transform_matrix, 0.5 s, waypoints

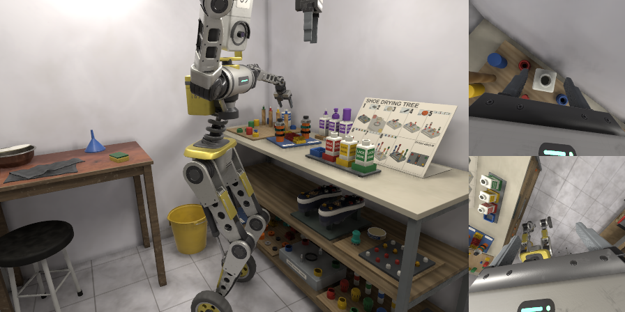R 407 -225 1295, 0 0 -100, 0 -100 0, 110. L 96 883 939, 14 51 -85, 96 -28 0, 72. Base. Camera 542 -1181 1231, -36 88 -30, 93 37 -4
right matrix: 1.000 0.000 0.001 0.407 0.000 -1.000 0.000 -0.225 0.001 0.000 -1.000 1.295; gripper: 0.110
left matrix: 0.234 0.961 0.144 0.096 0.815 -0.275 0.511 0.883 0.531 -0.002 -0.848 0.939; gripper: 0.072
base: 0.000 0.000 0.000

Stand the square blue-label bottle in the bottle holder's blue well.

left matrix: 0.238 0.960 0.148 0.098 0.813 -0.280 0.510 0.882 0.531 -0.002 -0.847 0.887
